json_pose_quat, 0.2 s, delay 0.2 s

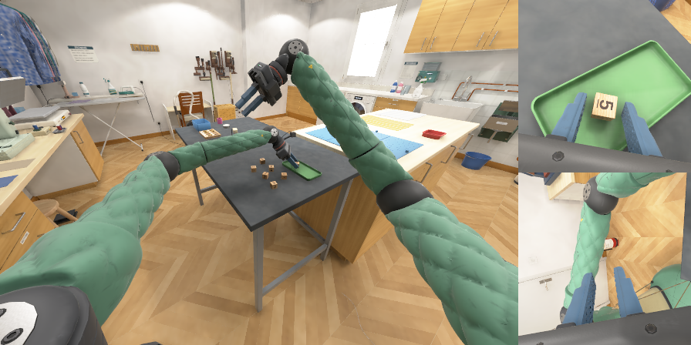R 628 297 1238, -57 54 -62, 61 -23 -76, 24. L 965 175 904, 15 -67 -73, -98 -22 0, 44. Camera 148 40 1347, 78 33 -53, 39 -92 0
{"right": {"position": [0.628, 0.297, 1.238], "rotation": [0.418, -0.776, -0.458, 0.119], "gripper": 0.024}, "left": {"position": [0.965, 0.175, 0.904], "rotation": [0.231, 0.726, -0.580, 0.287], "gripper": 0.044}}

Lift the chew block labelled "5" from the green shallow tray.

{"right": {"rotation": [0.418, -0.775, -0.458, 0.118]}, "left": {"position": [0.960, 0.191, 0.955]}}
